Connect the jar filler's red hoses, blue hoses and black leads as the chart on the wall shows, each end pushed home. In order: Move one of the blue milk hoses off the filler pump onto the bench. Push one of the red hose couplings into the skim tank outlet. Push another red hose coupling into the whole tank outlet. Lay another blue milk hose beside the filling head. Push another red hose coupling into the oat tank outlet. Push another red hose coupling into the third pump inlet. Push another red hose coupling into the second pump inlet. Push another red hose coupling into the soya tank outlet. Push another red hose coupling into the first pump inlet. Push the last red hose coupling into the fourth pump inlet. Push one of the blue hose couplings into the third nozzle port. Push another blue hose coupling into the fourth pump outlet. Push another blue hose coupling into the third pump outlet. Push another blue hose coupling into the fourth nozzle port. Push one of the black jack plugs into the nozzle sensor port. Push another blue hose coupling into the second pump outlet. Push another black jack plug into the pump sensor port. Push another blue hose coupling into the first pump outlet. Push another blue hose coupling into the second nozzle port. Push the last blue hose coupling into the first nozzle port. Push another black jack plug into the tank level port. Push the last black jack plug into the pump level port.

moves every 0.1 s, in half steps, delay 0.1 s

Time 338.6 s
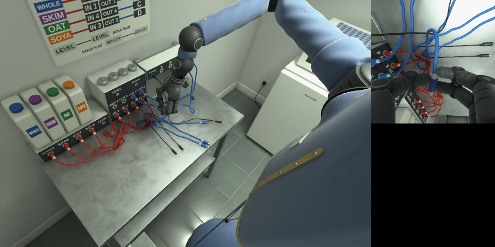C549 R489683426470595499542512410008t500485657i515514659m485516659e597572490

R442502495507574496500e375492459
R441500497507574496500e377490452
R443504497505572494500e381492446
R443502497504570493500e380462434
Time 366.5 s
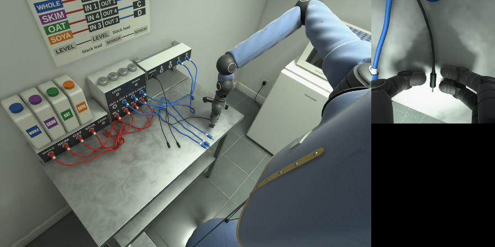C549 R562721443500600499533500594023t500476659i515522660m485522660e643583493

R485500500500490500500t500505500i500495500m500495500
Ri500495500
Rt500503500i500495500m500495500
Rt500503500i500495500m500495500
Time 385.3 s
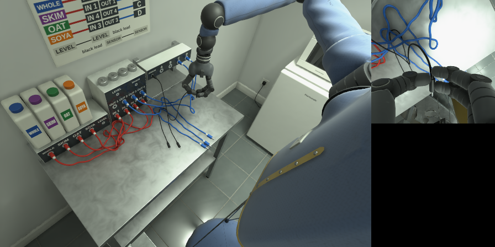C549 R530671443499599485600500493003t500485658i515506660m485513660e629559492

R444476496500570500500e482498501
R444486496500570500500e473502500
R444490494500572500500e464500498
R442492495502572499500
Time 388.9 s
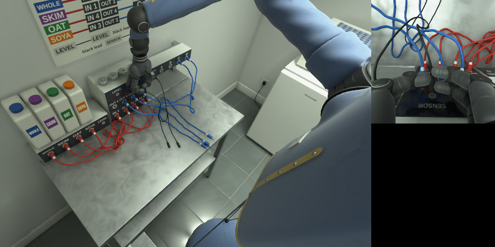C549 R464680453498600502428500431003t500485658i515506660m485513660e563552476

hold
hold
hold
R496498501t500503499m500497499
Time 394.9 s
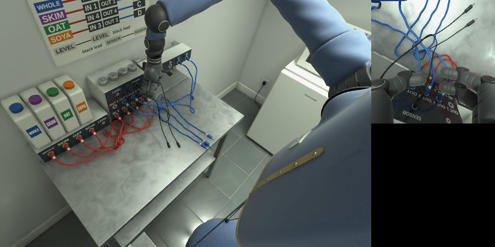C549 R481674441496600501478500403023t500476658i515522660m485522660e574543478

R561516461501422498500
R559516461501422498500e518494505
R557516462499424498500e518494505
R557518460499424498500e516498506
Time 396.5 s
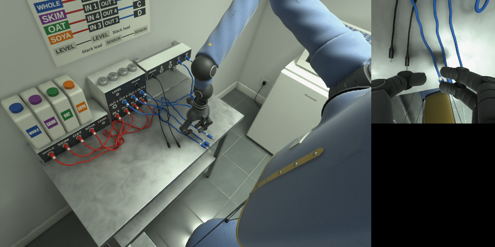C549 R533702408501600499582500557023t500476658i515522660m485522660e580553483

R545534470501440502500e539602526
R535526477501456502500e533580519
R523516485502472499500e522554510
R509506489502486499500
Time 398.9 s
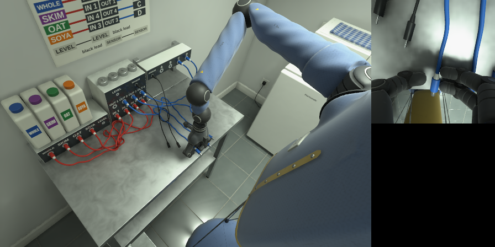C549 R535721393505600496572499570023t500477658i515521659m485522660e574589483

R503500497
Ri500502502
Rt500501500i500501502m500499500
Rt500502500i500500501
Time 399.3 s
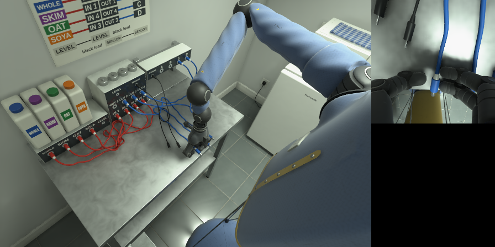C549 R535721393504600496572500570022t500477658i515521659m485522660e575589484

R504500501t500506497i500497499m500495498
Rt500510496i500493498m500492497
R504498499t500510495i500493497m500491496
Rt500507497i500493498m500493497
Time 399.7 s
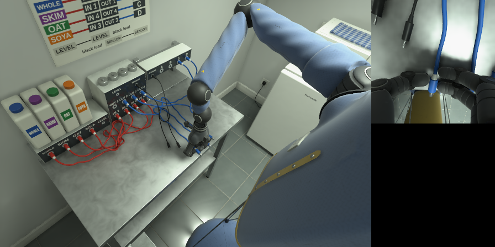C549 R536721394504600495572500570011t500484655i515517657m485517658e576589484

Rt500506498i500494499m500494498
Rt500506498m500493498
Rt500507497i500494498
Rt500508497i500493498m500492498
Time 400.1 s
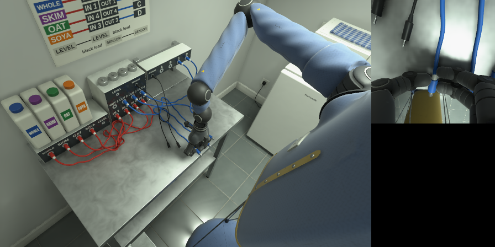C549 R536721394504600495571500570008t500485656i515515658m485516658e576589484

Rm500492497
Ri500493497
R499482498497500497500t500509496i500492497m500491496
R498458499491502490500
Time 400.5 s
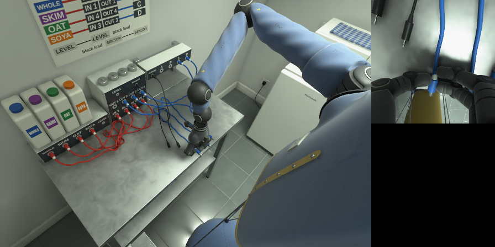C549 R536721394505600495571500570007t500486657i515514659m485516659e576589484

R482440503486520490500
R464432511485542492500i500492496
R448430516486558494500m500490496
R441428518486568496500
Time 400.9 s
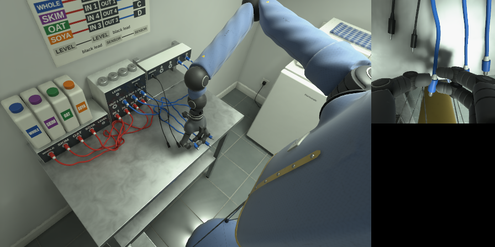C549 R530708395508598484585502553007t500486657i515514659m485515659e583582487

R438428517485574500500e568472519
R438430517486574502500
R440434516487574504500
R438442517490574507500
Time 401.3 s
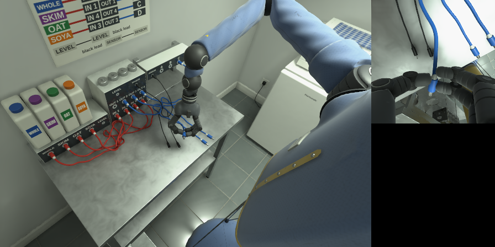C549 R516693399496596472600504499006t500486657i515514659m485515660e595576490

R436454515494574508500e536498508
R436468515498574507500e509494502
R431478515502574506500
R431488513505574503500
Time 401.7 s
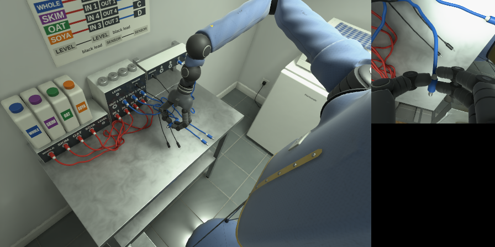C549 R501684404476595477583507445006t500486657i515514659m485515660e601575491

R429496513506574500500
R426502512506576500500e408490473
R426504512508574500500
R427504514510574497500
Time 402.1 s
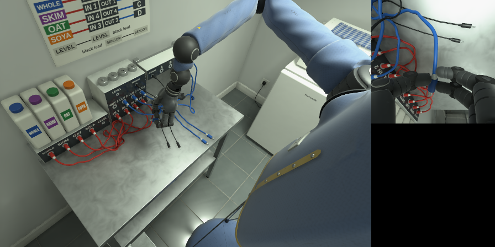C549 R485684408469595497540510409006t500486657i515514659m485515660e585573487

R425502514507576496500
R427504514506574494500e376488437
R426504512506574494500e382484433
R426504512506572494500e382464421
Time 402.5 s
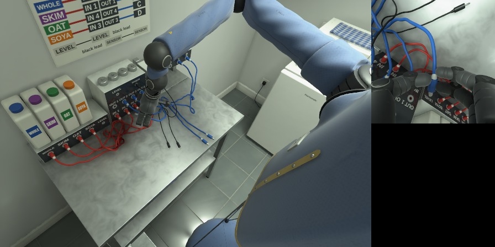C549 R469685413478596516485513402006t500486657i515513659m485515660e559570476

R428512518505566490500e388446413
R428516524503560489500e400440411
R436524530498542488500e419450420
R447532533494520487500e445476443
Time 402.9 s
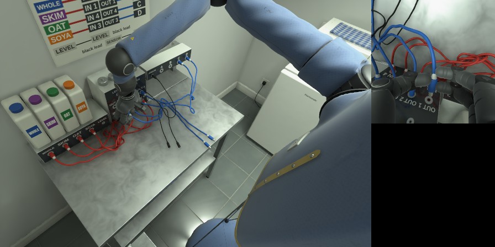C549 R453689418495597525443518420006t500486657i515513659m485515660e536560458

R460534533493506490500e465512469
R468532531493502492500e476530482
R481522518494500494500e484528490
R493508504
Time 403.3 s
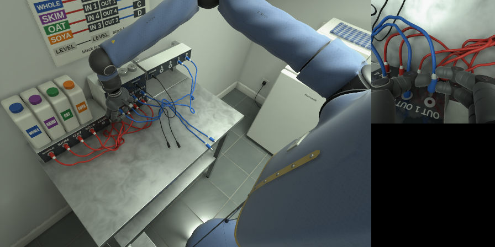C549 R444696425505598520439519423006t500486657i515513659m485515660e527559449

hold
hold
R490488501497504497500
R478486509493508492500
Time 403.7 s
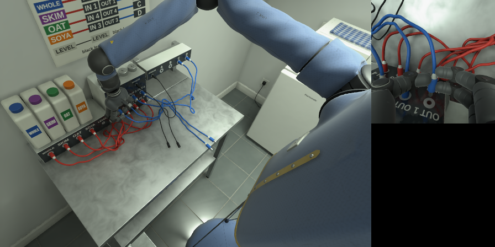C549 R444697426506598519440519422006t500486657i515513659m485515660e526560449

R478492511496506493500
R486502508
R494500506
R497496503
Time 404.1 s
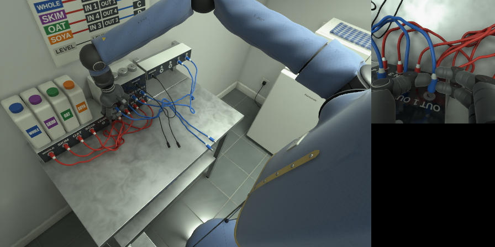C549 R440696428510598516438519424006t500486657i515513659m485515660e523562446

R498496501
hold
Ri500494498m500491496
hold
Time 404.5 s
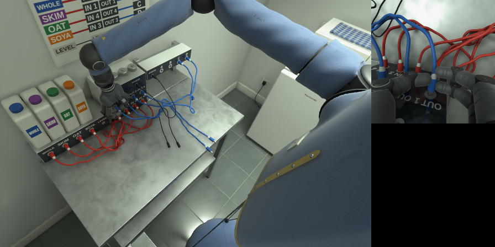C549 R440696429510598516438519424006t500485658i515513659m485515660e523562446

Ri500493497
R499496498t500512494i500491496m500489495
R494496502502500501500t500513493i500490495m500488494
R490496507503500503500t500514492i500490495
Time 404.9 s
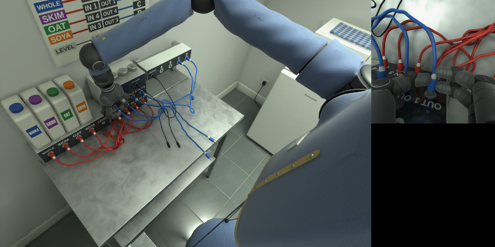C549 R439696429510598516438519424006t500485658i515512659m485515660e523562446

R488496510504500505500m500487493
R489496512504500505500i500490495
R490496509
hold
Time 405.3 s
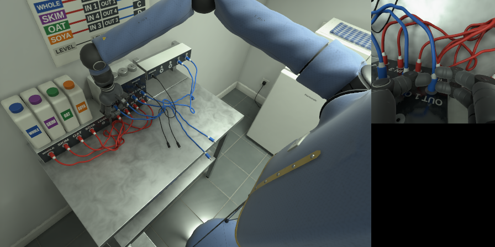C549 R438696431507598518437519424005t500486658i515512659m485515661e523562446

hold
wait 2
R498496499t500512493i500491496m500489494
R501496496t500504496i500499498m500496496
Rt500494499i500507500m500504499
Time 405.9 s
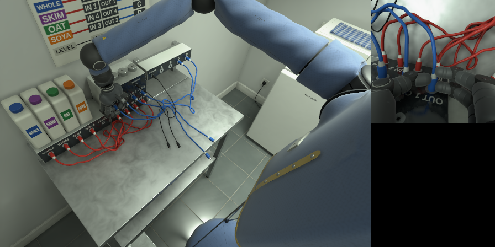C549 R437696431507598518437519424005t500486658i515512659m485515661e523562446

R501496498t500491501i500510501m500507500
Rt500491501i500509501m500508500
hold
Rt500498500i500502500m500502500
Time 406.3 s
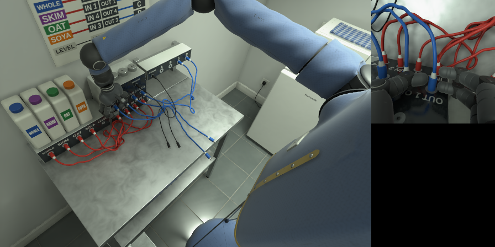C549 R437696431507598518437519424020t500478659i515520660m485520660e523562447

R501494496
R505476488t500501500
R512458478500498500500
R534452460500492500500
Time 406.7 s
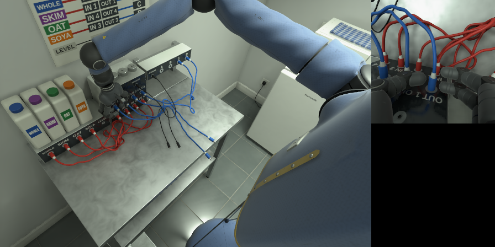C549 R438694430507598518437519424024t500476659i515523660m485522660e524561447

R560458448500480500500e527464519
R578474453498458501500e543460533
R589490463496436499500
R595498469495424497500
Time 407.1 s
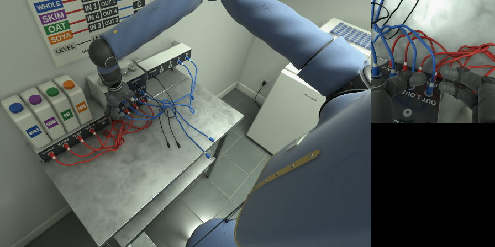C549 R449686421503598519451518415024t500477659i515523660m485522660e531551452

R596500471493422498500
R595498469493422498500e571480549
R597500468494422495500e565480541
R595500467496422495500e562486538
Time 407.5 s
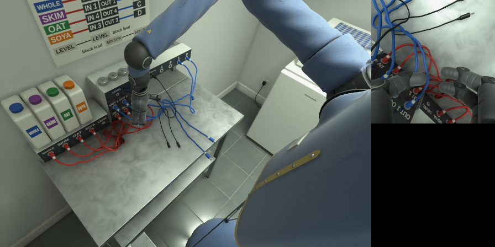C549 R470686415493599514507515401024t500477659i515523660m485522660e546545463

R593502468496424495500e562494538
R595506469496422495500e562498538
R592510472496422495500e556502533
R591518470498424492500
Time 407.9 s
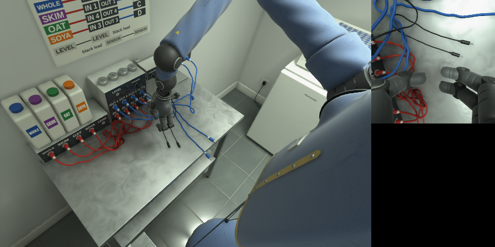C549 R491687408490599507562512423024t500477659i515523660m485522660e559542470

R593522468498424492500e552548541
R593528470498424494500e552558541
R592534472500424494500
R591536468502424493500
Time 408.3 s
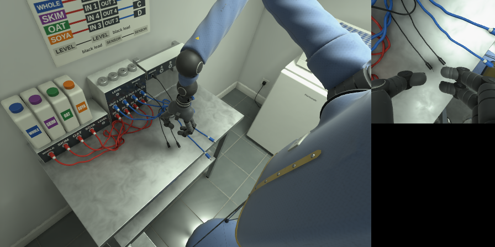C549 R511692402492600500595507471024t500477659i515523660m485522660e569549477

R592540466502422493500
R591544468503424495500e505538509
R587542471503426495500e500542506
R579538472503434495500e511572515
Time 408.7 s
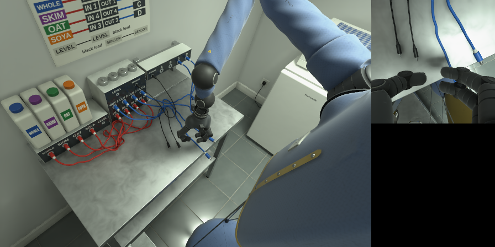C549 R532702395497600498596503529024t500477659i515523660m485522660e570556479

R566530476503446497500e526592523
R549524483504460499500e529586520
R532514488502474499500e518552511
R516506491502488499500
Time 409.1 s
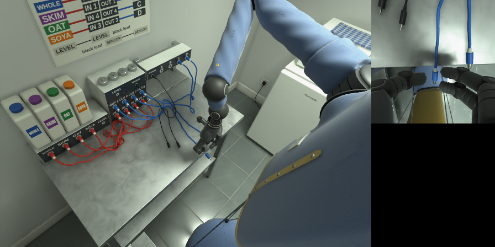C549 R546709391499600500575501567024t500477659i515523660m485522660e573573483

hold
hold
hold
R500516500501504502500
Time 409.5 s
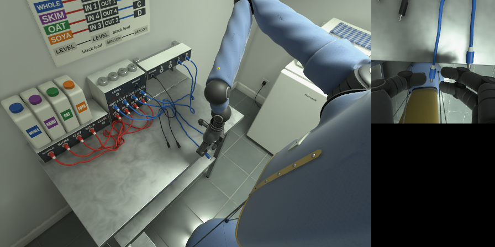C549 R548710390500600500571500571024t500477659i515523660m485522660e572575483

R501534502502506501500
R498536501502504501500e516552506
R498530499e532562509
R501528498e530550510
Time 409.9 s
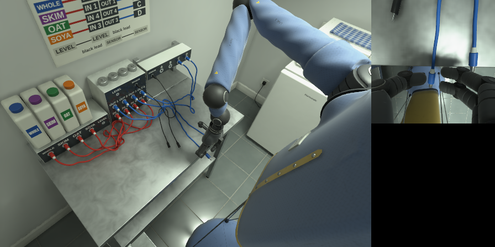C549 R548716390499600501573500569024t500477659i515523660m485522660e573582483

R501526498
R499512496
R501502496
Ri500500501
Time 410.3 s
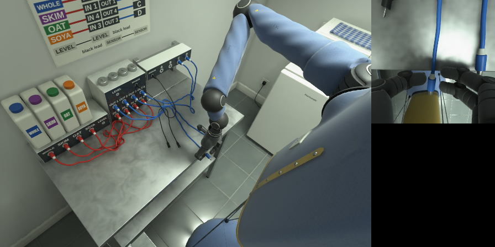C549 R548721390499600501573500569023t500477659i515522659m485522660e575590484

Ri500500502
hold
R499504498
R499508498t500503500i500497502m500497500
R502506499t500502499i500500501m500498499
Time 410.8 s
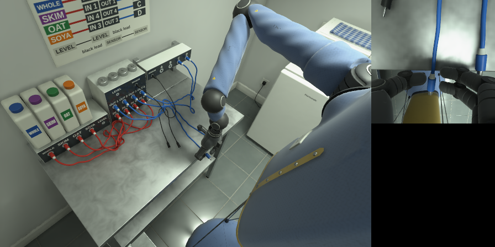C549 R548722390499600502573500569023t500477659i515521658m485522660e575590483

R502506499t500505497i500498500m500496498
Rt500508496i500495499m500494497
Rt500510495i500494499m500492496
Ri500494500m500493498
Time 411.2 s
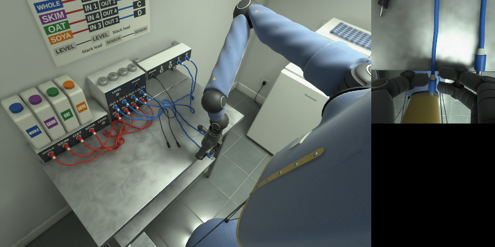C549 R549722391499600502573500569012t500483656i515517656m485517658e575590484

Rt500506498i500495501m500494499
Rm500493498
Rt500507497i500496501
Rt500508496i500495500m500492497
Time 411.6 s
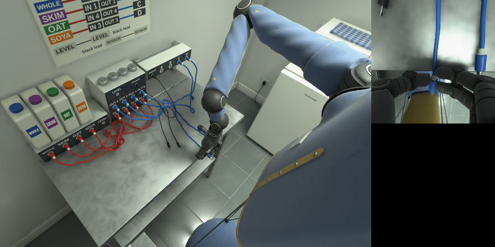C549 R549722391499600502573500569007t500485656i515513655m485516658e576590484

hold
Rt500508496m500491497
hold
Rt500509495i500495500m500490496
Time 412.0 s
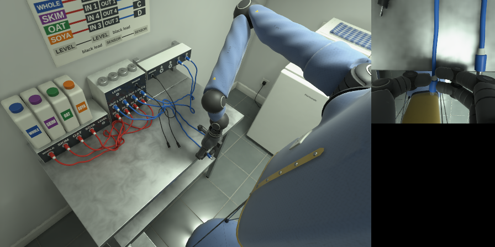C549 R549722391499600502573500569006t500485657i515512656m485516659e576590484

hold
R499498498
R499480498494500495500
R498458501491504492500
R494440514489516491500
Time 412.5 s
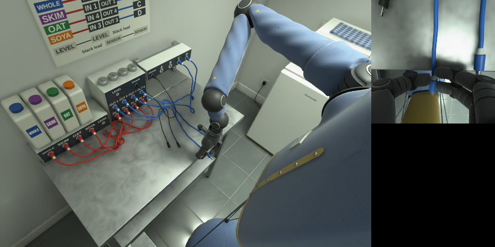C549 R549721391500600500573500568006t500485657i515511657m485516659e577589484

R490436530486532490500
R485434546484548490500
R481432560483560493500e632450529
R479432567482568495500e645454525
